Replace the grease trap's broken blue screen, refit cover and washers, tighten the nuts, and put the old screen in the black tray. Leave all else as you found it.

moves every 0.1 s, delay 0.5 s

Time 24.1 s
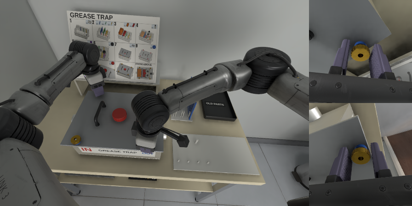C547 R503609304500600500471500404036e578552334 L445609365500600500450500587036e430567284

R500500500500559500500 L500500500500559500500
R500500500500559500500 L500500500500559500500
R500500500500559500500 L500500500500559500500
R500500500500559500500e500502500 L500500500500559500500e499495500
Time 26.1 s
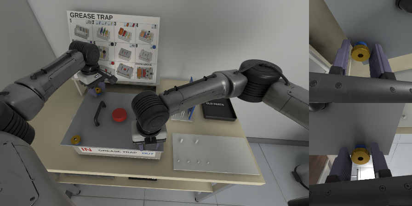C547 R503609304500600500600500504036e579560333 L445609365500600500434500425036e428561285

hold
L500500500500500500500
L500500500
hold
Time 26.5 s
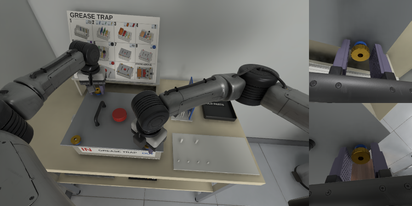C547 R503609304500600500571500430035e579563333 L445609365500600500400500496036e428560285

hold
R500500500500476500500 L500500500500476500500
R500500500500451500500e500491502 L500500500500451500500e500499500
R500500500500442500500 L500500500500442500500
R500500500500441500500 L500500500500441500500
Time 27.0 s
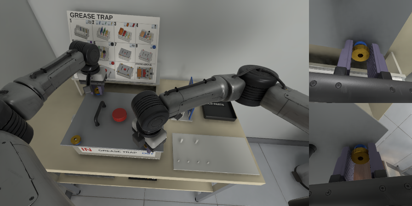C547 R503609304500600500568500427028e579564333 L445609365500600500400500501027e428560285

R500500500500441500500 L500500500500441500500
R500500500500441500500e500491501 L500500500500441500500e500501500
R500500500500441500500 L500500500500441500500
R500500500500441500500 L500500500500441500500
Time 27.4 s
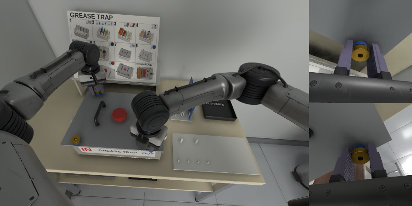C547 R503609304500600500593500464028e579562333 L445609365500600500410500456027e428560285

R500500500500440500500 L500500500500440500500
R500500500500441500500 L500500500500441500500e500499500
R500500500500441500500 L500500500500441500500
R500500500500441500500e499494500 L500500500500441500500
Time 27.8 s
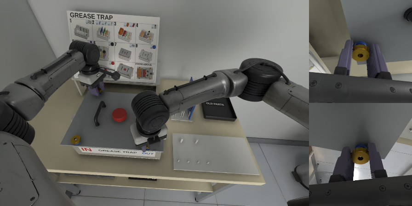C547 R503609304500600500588500548028e579559333 L446609365500600500475500403027e428561285

R500500500500441500500 L500500500500441500500
R500500500500440500500 L500500500500440500500
R500500500500440500500e499495500 L500500500500440500500
R500500500500440500500 L500500500500440500500
